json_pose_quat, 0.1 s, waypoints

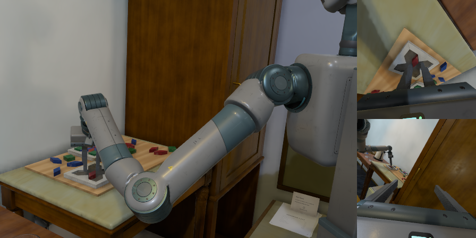R 457 -269 304, 35 93 -7, 88 -30 37, 128. L 386 682 59, 44 -2 -90, 4 100 0, 29. Base. Camera -722 767 509, 92 -32 -24, -31 -95 6
{"right": {"position": [0.457, -0.269, 0.304], "rotation": [0.276, -0.513, -0.522, -0.623], "gripper": 0.128}, "left": {"position": [0.386, 0.682, 0.059], "rotation": [0.226, 0.020, 0.974, -0.004], "gripper": 0.029}, "base": [0.000, 0.000, 0.000]}

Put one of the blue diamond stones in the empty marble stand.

{"left": {"position": [0.420, 0.692, 0.079], "rotation": [0.226, 0.024, 0.974, -0.003], "gripper": 0.069}}
